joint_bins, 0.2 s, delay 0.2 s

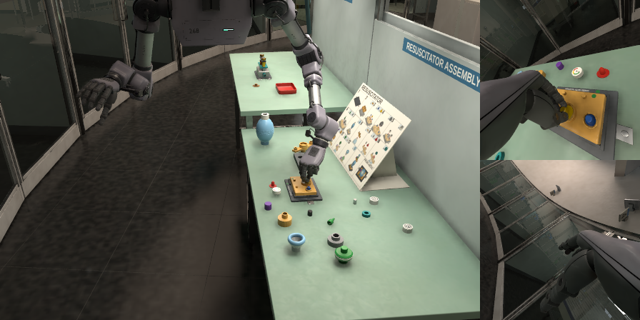R joints -20 14 135 -23 -35 16, 450 -343 473, 69 -31 -65, 71 12 69, 96, tips 15 -12 123, 26 105 124, 5 106 125, -16 106 122, -40 102 103. L joints -40 30 98 71 -35 -71, 161 351 60, 0 -1 -100, -72 70 -1, 6, tips 14 -34 124, 21 -57 127, 5 -53 125, -12 -43 55, -28 -40 51. Torso joints 645. Base. Camera 1662 25 916, -89 4 -45, 5 100 -2

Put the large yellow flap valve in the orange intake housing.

128 128 128 128 128 128 255 128 128 128 128 128 128 128 128 128 128 128 128 128 128 128 128 128 128 128 128 128 0 128 128 128 128 128 128 128 128 128 128 128 128 128 128 128 128 128 128 128
